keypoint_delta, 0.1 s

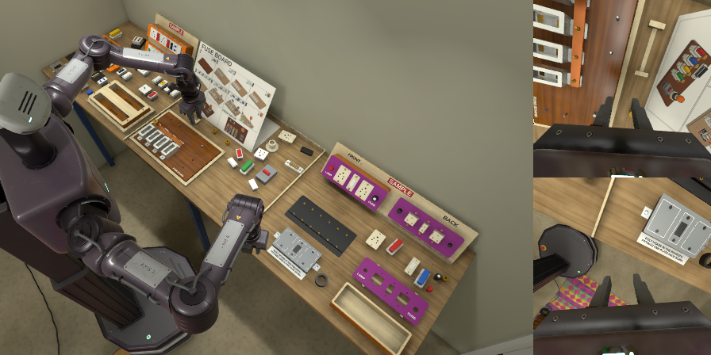R -47 1137 442, 0 100 0, 98 0 -19, 37. L -292 1178 1034, -1 100 0, 54 1 84, 32. Base. Camera 1270, 0 85 53, 100 0 0

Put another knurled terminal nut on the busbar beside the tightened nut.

R500500500 L523499497484500508521500494 B500500500
